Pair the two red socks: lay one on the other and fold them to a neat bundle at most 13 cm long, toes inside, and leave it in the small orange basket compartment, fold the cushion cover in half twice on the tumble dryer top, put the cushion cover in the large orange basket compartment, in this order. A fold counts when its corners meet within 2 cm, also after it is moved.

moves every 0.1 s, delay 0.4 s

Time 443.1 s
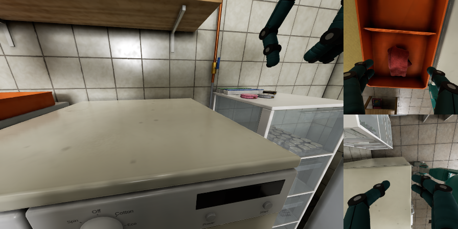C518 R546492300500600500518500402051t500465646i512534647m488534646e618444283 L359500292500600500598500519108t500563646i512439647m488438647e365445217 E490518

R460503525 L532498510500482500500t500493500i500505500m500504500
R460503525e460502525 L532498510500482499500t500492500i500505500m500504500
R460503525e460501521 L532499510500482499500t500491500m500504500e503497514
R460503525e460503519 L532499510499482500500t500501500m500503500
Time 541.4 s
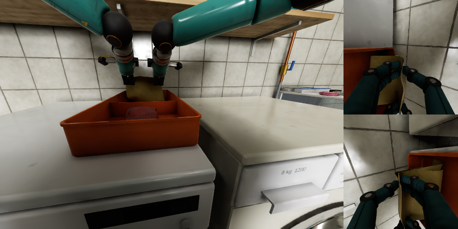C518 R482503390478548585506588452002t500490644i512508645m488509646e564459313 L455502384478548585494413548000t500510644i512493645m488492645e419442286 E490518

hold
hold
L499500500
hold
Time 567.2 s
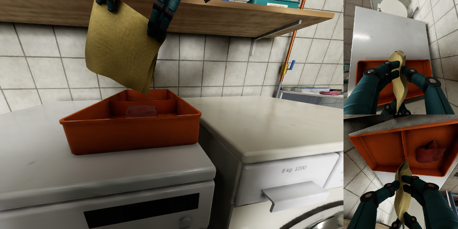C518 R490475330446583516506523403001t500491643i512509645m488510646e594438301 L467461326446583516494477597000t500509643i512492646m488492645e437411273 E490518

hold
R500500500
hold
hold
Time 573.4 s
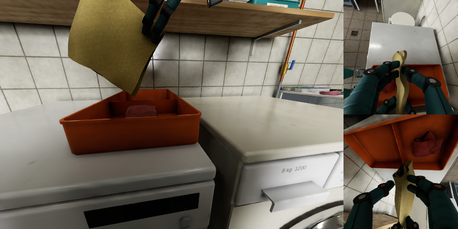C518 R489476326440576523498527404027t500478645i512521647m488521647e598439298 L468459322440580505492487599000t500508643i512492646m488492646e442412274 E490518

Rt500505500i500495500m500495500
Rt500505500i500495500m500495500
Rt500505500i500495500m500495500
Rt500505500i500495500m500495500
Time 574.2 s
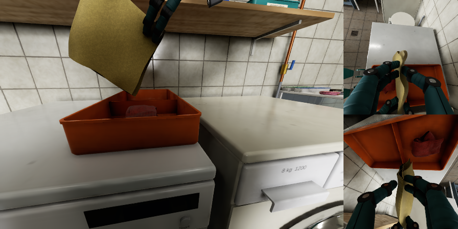C518 R490476326440577523498527404011t500486645i512514647m488514647e598439298 L468459322440580505492487599000t500508643i512492646m488492646e442412274 E490518

Rt500502499i500492499m500493499
Ri500491498m500492498
Ri500496498
Rm500491498
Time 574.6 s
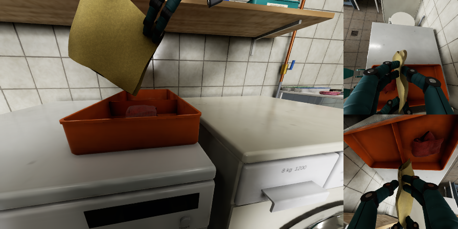C518 R490476326440577523498527404006t500487647i512511648m488511648e598439298 L468459322440580505492487599000t500508643i512492646m488492646e442412274 E490518

Rm500492499
Rt500509496i500492497m500494497
Rt500520491i500483493m500486493
Rt500529484i500476488m500479487
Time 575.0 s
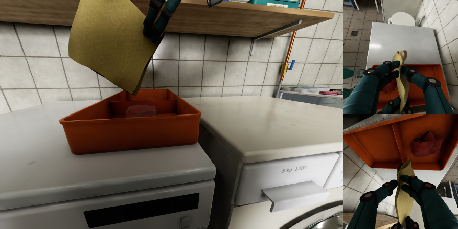C518 R489476326440577523498527404006t500485647i512509648m488508648e598439298 L468459322440580505492487599000t500508643i512492646m488492646e442412274 E490518

Rt500532482i500474486m500476486
hold
hold
hold
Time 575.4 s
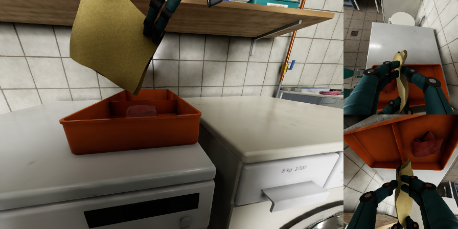C518 R489476326440577523498527404004t500486646i512507647m488507648e598439298 L468459322440580505492487599000t500508643i512492646m488492646e442412274 E490518

hold
hold
hold
hold
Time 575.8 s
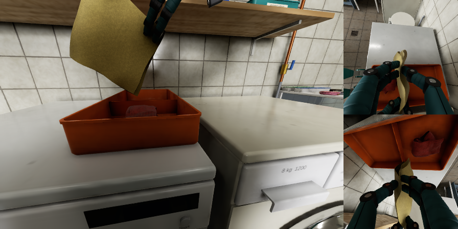C518 R489476326440577523498527404003t500486646i512507647m488507648e598439298 L468459322440580505492487599000t500508643i512492646m488492646e442412274 E490518

R500500500498499500500
R500500500494496499500
R500500501492494499500
R500500501491493499500
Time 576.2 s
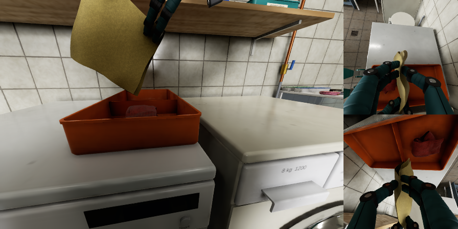C518 R489476326440577523498527404003t500486646i512507647m488507648e598439298 L468459322440580505492487599000t500508643i512492646m488492646e442412274 E490518

R500500500492494499500
R500499500
hold
hold
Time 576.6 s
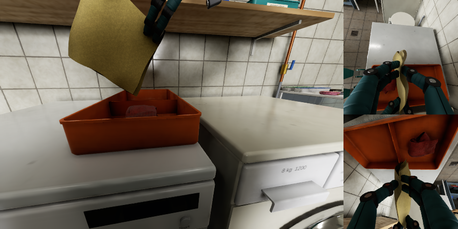C518 R490476326440579510505516401003t500487646i512507647m488507648e597441300 L468459322440580505492487599000t500508643i512492646m488492646e442412274 E490518

hold
hold
hold
hold
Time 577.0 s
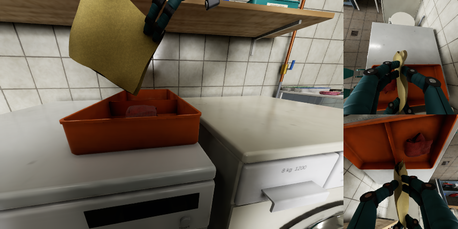C518 R490476326440580506508513401003t500487646i512507648m488507648e596442301 L468459322440580505492487599000t500508643i512492646m488492646e442412274 E490518

hold
hold
hold
hold
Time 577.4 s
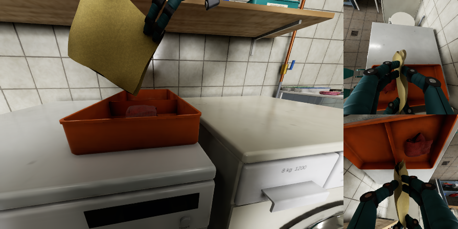C518 R490476326440580506508513401003t500487646i512507648m488507648e596442301 L468459322440580505492487599000t500508643i512492646m488492646e442412274 E490518

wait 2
R500500503502500498500 L499501502502501499500
R500499506504501496500 L498502505505501497500
R499497509508502494500e491488500 L497504509508502494500
R499496513511503492500e490484499 L495506512511503492500
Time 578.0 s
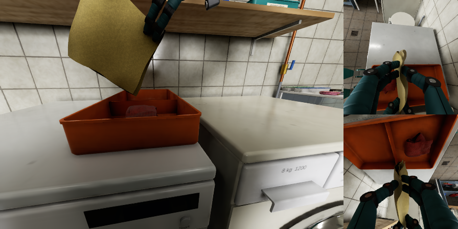C518 R490476326440580506508513401003t500487646i512507648m488507648e596442301 L468459322440580505492487599000t500508643i512492646m488492646e442412274 E490518

R499496515513504490500 L494507514513504490500
R499496516514505489500 L494507515515504489500
R499495517515505490500 L494508515515504489500
R499495517515504490500 L495508515514504490500
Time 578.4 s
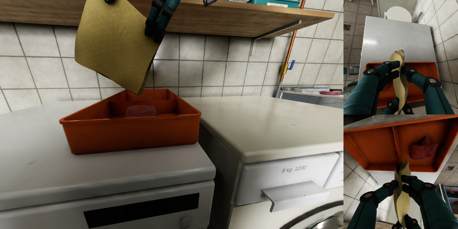C518 R490475330447583516507523403003t500487646i512507647m488507648e592437301 L467461326447583516493477597000t500508643i512492646m488492646e436411273 E490518

R499496516515504489500 L495507515514503490500e474502492
R499495516514504489500 L495507515514503489500e473503491
R499495516514504490500 L494508515515504489500
R499497518515504490500 L494509516515504490500
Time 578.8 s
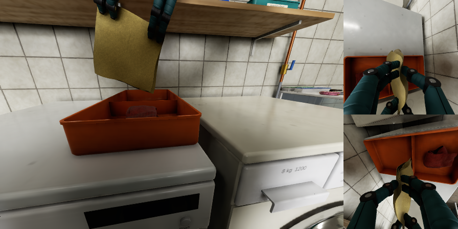C518 R489473338462585538506543410003t500486646i512507647m488507647e585432301 L465464333462584538494457590000t500509643i512492646m488492645e423412270 E490518

R498499521515504492500 L494508519514503492500
R496500525515503494500 L493508524514503494500
R495504532515502497500i500476487 L492510531515502497500
R494508538515501500500e489508506 L492511537515501500500
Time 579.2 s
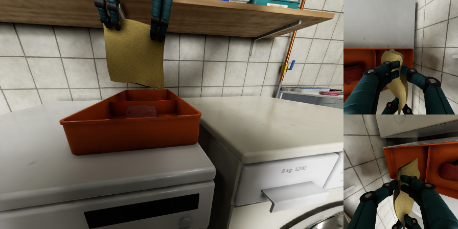C518 R489472346478579558509560421003t500486646i512506647m488506647e577427302 L463468341478578558490439579000t500509643i512492646m488492645e412414267 E490518

R493509541514501501500 L492511540514500502500e503513512
R493509540514500502500 L491511540513500502500e506514514
R494511536511500502500 L492512536510500501500e506515514
R495513532506500501500m500478488 L493514532506499501500e507515514
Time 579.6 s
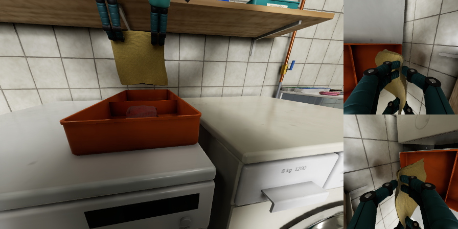C518 R487473360484565574510576436003t500485647i512506647m488506647e571429304 L460471354484565574490424564000t500509643i512492646m488492645e407420269 E490518

R496515527501500500500 L494514527e507513512
R497516523498500500500 L495515523499500500500
R498517520497500500500 L495516520497500499500
R498515518497500500500 L495515517496499499500
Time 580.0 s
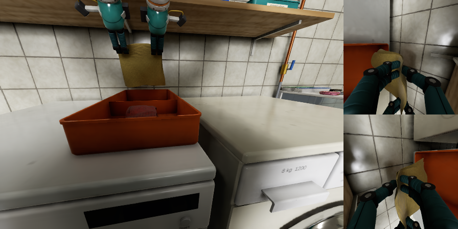C518 R484477376483553583509585448003t500485647i512505647m488506646e566435308 L457477370483553583491415553000t500508643i512492646m488492645e410426275 E490518

R499511513497500500500 L496511513
R500507508 L498507509498500500500
R500503504 L498503504
hold
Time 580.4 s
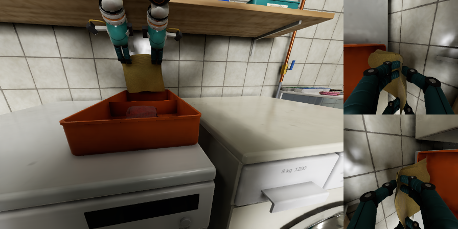C518 R482484385483556581509583445003t500485647i512505647m488506646e561440310 L455483379484556581490417555000t500509643i512492646m488492646e413432280 E490518

hold
hold
hold
hold
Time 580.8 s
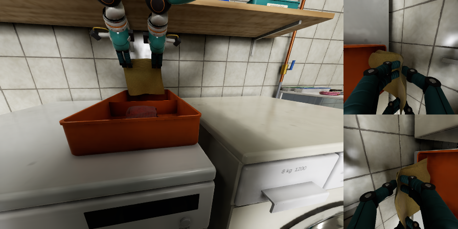C518 R482486387483557580509582444003t500485647i512505647m488506646e560442310 L455486381484557580491418557000t500509643i512492646m488492645e414434281 E490518

hold
hold
hold
hold
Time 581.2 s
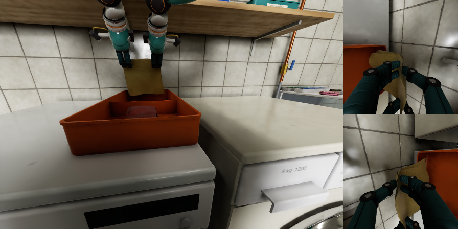C518 R482486387483557580509582444003t500485647i512505647m488506646e560442310 L455486381484557580490418557000t500509643i512492646m488492645e414434281 E490518

hold
hold
hold
hold
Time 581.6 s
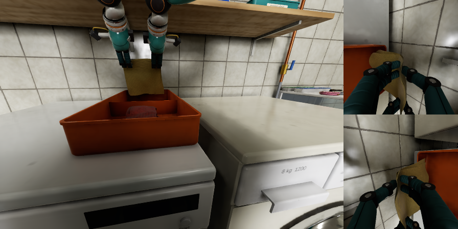C518 R482486387483557580509582444003t500485647i512505647m488506646e560442310 L455486381484557580490418557000t500509643i512492646m488492645e414434281 E490518

hold
hold
R502502499499500499500 L500502499
R503506497498501499500 L501506498498500500500
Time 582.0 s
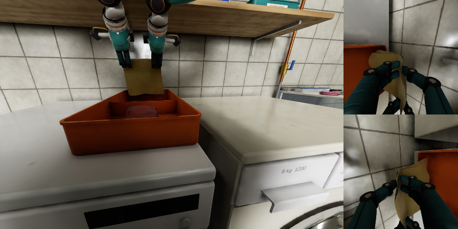C518 R482486387483557580509582444003t500485647i512505647m488506646e560442310 L455486381484557580490418557000t500509643i512492646m488492645e414434281 E490518

R505511495497501499500 L503511496496500500500
R507514493496501499500 L505514494496500499500
R509515491494501499500 L507515491495500499500
R509514490494500499500 L508514490494500499500
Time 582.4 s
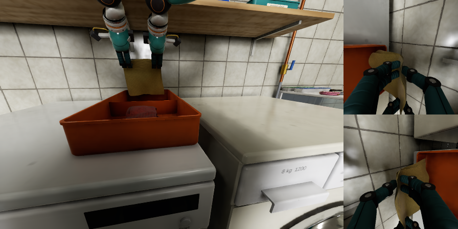C518 R482487386484558580510581443003t500485647i512505647m488506646e560442310 L455487381484558580491419558000t500509643i512492646m488492645e414434281 E490518

R510512489494500499500 L510512489494500499500e506499502
R511511489493500498500 L510512489493500498500e506497501
R511509490493500498500 L510510490493500498500e505500502
R510508492494500499500 L509508492494500499500
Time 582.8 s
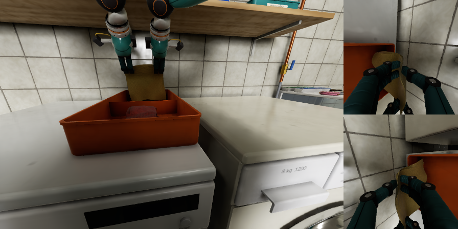C518 R485493383485564575511577437003t500485647i512506647m488506647e563443311 L458493377485564575489423563000t500509643i512492646m488492646e415435282 E490518

R509507494496500499500 L507507494496500499500
R506503496497501499500 L505503497498500499500
R503502498
L500500500499500500500
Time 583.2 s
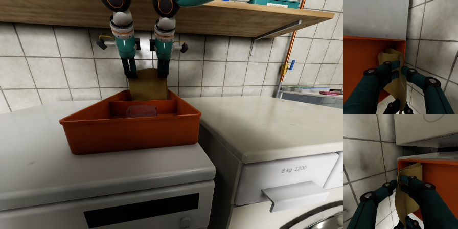C518 R490498378486571569512570430003t500485647i512506647m488506647e567443310 L462498373487572569488430570000t500508643i512492646m488492646e417435283 E490518

L500500500
hold
hold
hold
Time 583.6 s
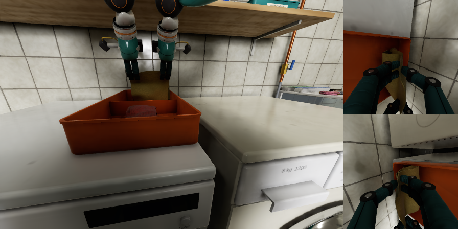C518 R491499377487573567512568428003t500485647i512506647m488506647e568443310 L464498372488573567487432572000t500508643i512492646m488492646e418435283 E490518

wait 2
R499497502502500500500 L498497502502500501500
R497494505504500501500 L496493505504500501500
R494489508506500501500 L493489508506499501500
R491485511508500502500 L491486510508499501500
R490484514509500502500 L489484512509500502500
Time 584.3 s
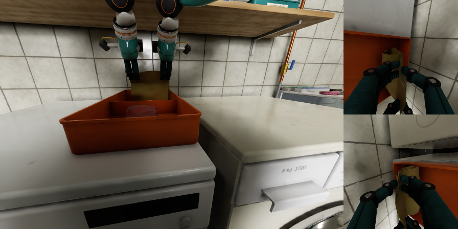C518 R491498378487572568512569429003t500485647i512506647m488506647e568443310 L464498372487572568488431571000t500508643i512492646m488492646e418435283 E490518

R490485516510500502500 L489485514509500502500
R491487517510500502500 L490487517510500502500
R492490518510500502500e491500501 L490490518510500502500
R493495519509500501500 L491495518509499502500
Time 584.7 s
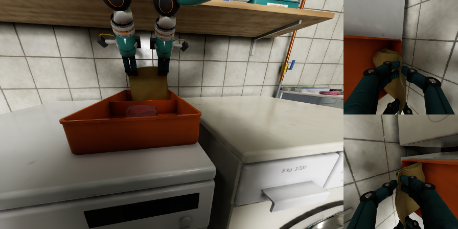C518 R488492382486564575511576436003t500485647i512506647m488506647e565443310 L460492377486564575489423563000t500508643i512492646m488492646e416434282 E490518

R495498518508500501500 L493500518508499502500
R498506514506500501500 L496506514505500501500
R500509509 L498509508e505506505
R502511502499500500500 L500511502499500500500
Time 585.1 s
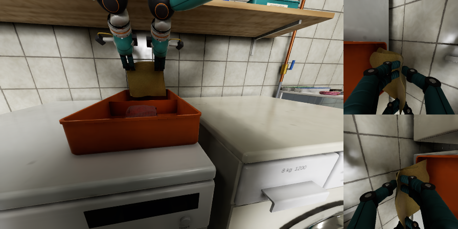C518 R484488390484553583509585448003t500485647i512505647m488506646e561444311 L457487385484553583491415552000t500509643i512492646m488492645e416436283 E490518

R504511496497501500500 L502511496498500499500
R505510492496501499500 L503511492496500499500
R505509491495500499500 L503509491495500499500
R504506492496500500500 L503507492496500499500
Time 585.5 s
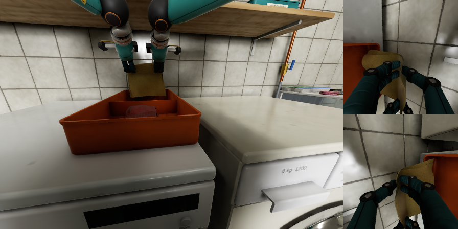C518 R483491394483550585508587451003t500485647i512505647m488506646e559447312 L456491389484550585492413549000t500509643i512492646m488492645e418439285 E490518

R503504495497501500500 L502505494497500500500
R502502497
hold
hold
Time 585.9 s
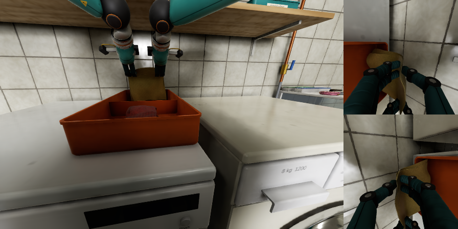C518 R485495390484555582509584446003t500485647i512505647m488506646e561447312 L458495385485555582491416554000t500508643i512492646m488492645e417439285 E490518

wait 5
R503500500 L501501499
R505500499499500499500 L503501498499500499500
R508501498498500499500 L506501497498500499500
R509501497498500500500 L508501496497499500500
